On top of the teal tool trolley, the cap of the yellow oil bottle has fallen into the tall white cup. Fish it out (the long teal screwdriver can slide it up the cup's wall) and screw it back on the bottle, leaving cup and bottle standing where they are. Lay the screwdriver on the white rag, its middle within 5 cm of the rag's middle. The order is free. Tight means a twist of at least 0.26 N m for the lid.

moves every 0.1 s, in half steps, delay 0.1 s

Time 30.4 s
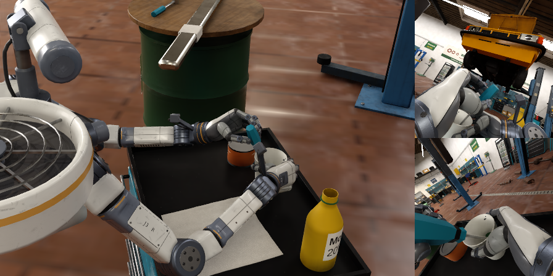C533 R551702539477541588597499526079t515501625i521595626m504595626r487592622l473593608e492693441 L534674531564503423440564452019t516472624i521438626m504440625r487445621l472443609e423692555

L491496495510506496500
L490496493508506494500
L491496492508504494500
L491496492508504494500
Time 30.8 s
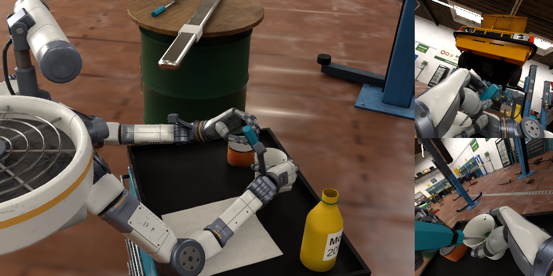C533 R551702539477541588597499526079t515501625i521595626m504595626r487592622l473593608e492693441 L532674530561505421441569459019t516472624i521438626m504440625r487445621l472443609e423690557

L491496495507506496500
L493498496504504496500
L496498496504502496500
hold
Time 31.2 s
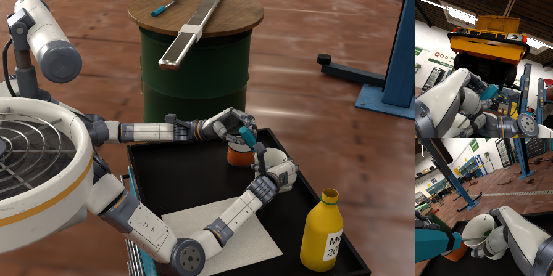C533 R551702539477541588597499526079t515501625i521595626m504595626r487592622l473593608e492693441 L530673529559507419442573464019t516472624i521438626m504440625r487445621l472443609e423690558

L500498500
hold
hold
hold
